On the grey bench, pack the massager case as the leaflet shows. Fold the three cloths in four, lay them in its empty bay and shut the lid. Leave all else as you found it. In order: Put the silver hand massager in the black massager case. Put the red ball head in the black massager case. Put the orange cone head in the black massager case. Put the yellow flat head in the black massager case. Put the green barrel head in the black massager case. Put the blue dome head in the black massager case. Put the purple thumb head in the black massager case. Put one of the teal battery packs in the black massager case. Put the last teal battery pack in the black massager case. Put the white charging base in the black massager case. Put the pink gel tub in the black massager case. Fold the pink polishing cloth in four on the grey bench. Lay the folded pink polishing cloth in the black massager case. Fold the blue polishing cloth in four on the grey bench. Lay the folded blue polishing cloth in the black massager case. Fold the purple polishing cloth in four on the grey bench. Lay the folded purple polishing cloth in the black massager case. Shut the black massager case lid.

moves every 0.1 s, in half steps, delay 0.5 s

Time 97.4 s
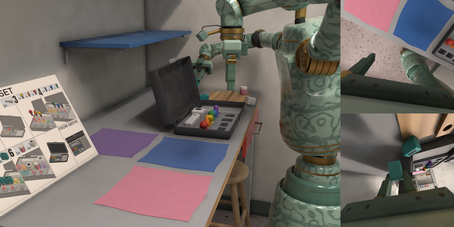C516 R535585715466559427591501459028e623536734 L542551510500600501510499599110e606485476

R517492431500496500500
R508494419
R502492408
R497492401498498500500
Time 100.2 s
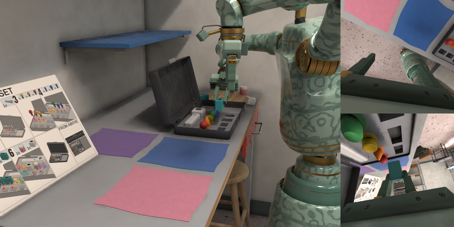C516 R547586591475559423595500469028e566542702 L542551510500600501510499599110e606485476

R500500500
hold
hold
hold
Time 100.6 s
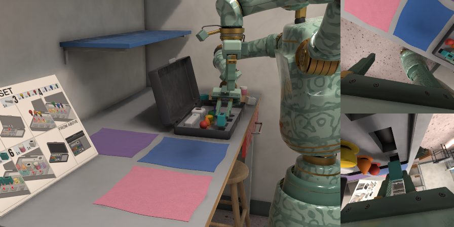C516 R547597582475559423595500469028e563551696 L542551510500600501510499599110e606485476

R500500500
hold
hold
hold
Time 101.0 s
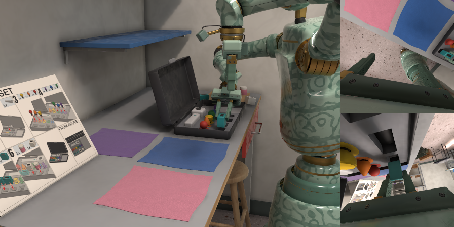C516 R547597582475559423595500469028e563551696 L542551510500600501510499599110e606485476

R500502498
R498508498
R498510500
R500510500
R502512500
R502514500
R500514500
R500514500
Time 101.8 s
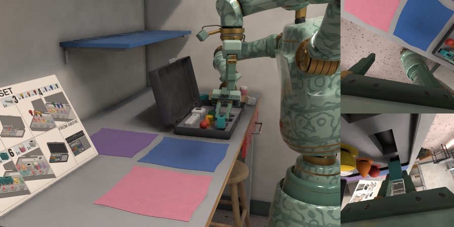C516 R547598582475559423595500469028e563552695 L542551510500600501510499599110e606485476

R502514502
R502514502
hold
hold
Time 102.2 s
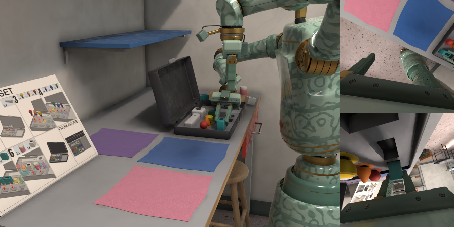C516 R547601582475559423595500469028e563555695 L542551510500600501510499599110e606485476

hold
hold
R500500500500500500510
R500500500500500500509
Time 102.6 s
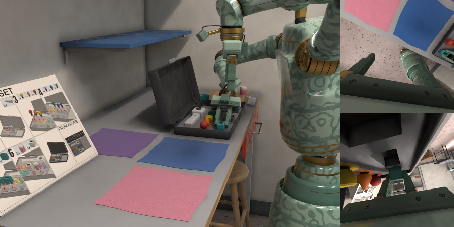C516 R547605582475559423595500469028e564557695 L542551510500600501510499599110e606485476

R502498500
hold
hold
hold
R500496500
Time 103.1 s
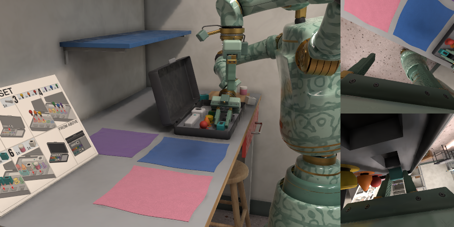C516 R547605582475559423595500469038e564557695 L542551510500600501510499599110e606485476

R500480500e503500505
R500462500
R502450500
R500448500
R500466500
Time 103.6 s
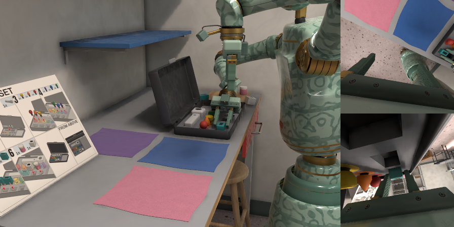C516 R547604582475559423595500469037e564557695 L542551510500600501510499599110e606485476

R502488500
hold
hold
R491482538506500499500
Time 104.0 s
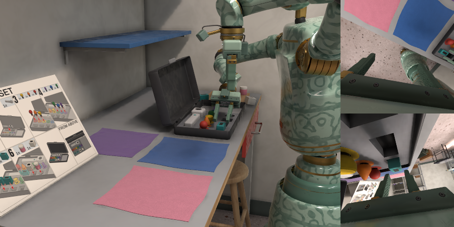C516 R547596582475559423595500469037e563552696 L542551510500600501510499599110e606485476

R485466576513500495503e521414553
R486464595517500495500e533398561
R492472593517500495500
R498482592515504495500
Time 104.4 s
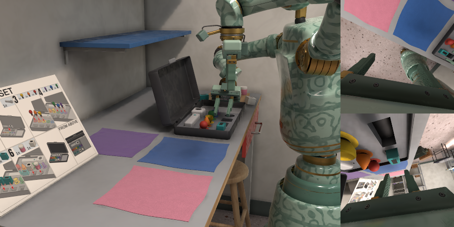C516 R547593582475559423595500469037e563551696 L542551510500600501510499599110e606485476

R503488595513506493500
R507492598511506494500e570470555
R512494600511508496504e578476556
R516496599511508496500e584488551
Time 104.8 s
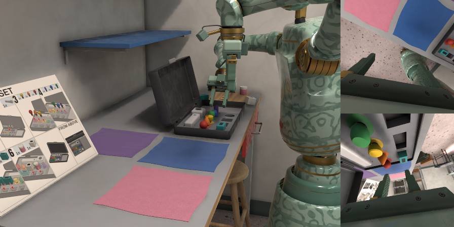C516 R544587600477568430595500469040e570534708 L542551510500600501510499599110e606485476

R516498599513508493500
R516498603513508493500
R516500603511508496500
R516500601511512496500
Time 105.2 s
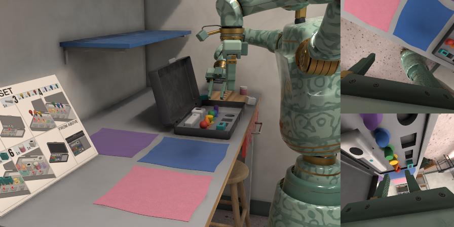C516 R546585621476574438593500464044e585527721 L542551510500600501510499599110e606485476

R516502599511516494503
R514504603511522492500
R515504607509530492500
R516506611509534492500
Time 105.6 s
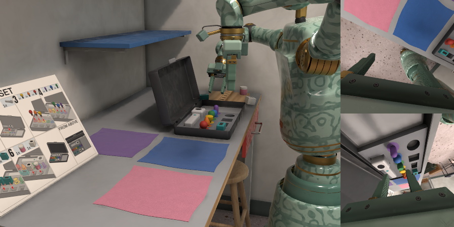C516 R549584643475580445591500458044e606528730 L542551510500600501510499599110e605485476

R516506611509534492500
R513508606507534495500e570534492
R507510598507534495500e553530489
R501510587509534492500
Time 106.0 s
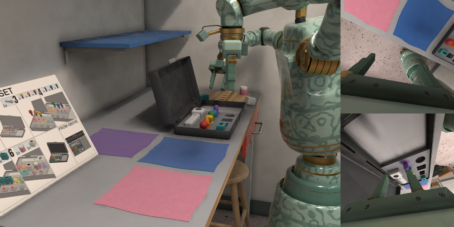C516 R552585665471584455583499444047e625534734 L542551510500600501510499599110e606485476

R494512573507534493500
R484522562505534495500
R470530555504534497500
R461538549504536497500
